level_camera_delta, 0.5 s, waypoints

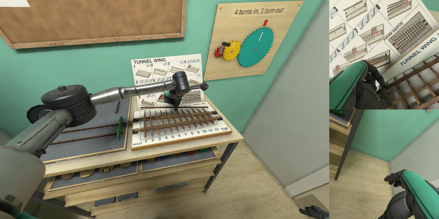R 479 569 21, 0 100 0, 26 0 96, 96, tips 15 -12 123, 21 106 124, 4 106 125, -13 107 122, -28 104 102. L 36 364 459, -7 100 1, 15 2 -99, 0, tips 18 -37 106, 19 -54 108, 7 -44 64, -10 -42 57, -22 -41 52. Base. Head 15 30. Camera 1280, -3 63 78, 100 4 0

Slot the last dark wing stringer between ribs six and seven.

R500500500t500500500i500500500r500500500 L500510500500501497500t501497499i501504498m500500501r500500500l500500500 B500500500
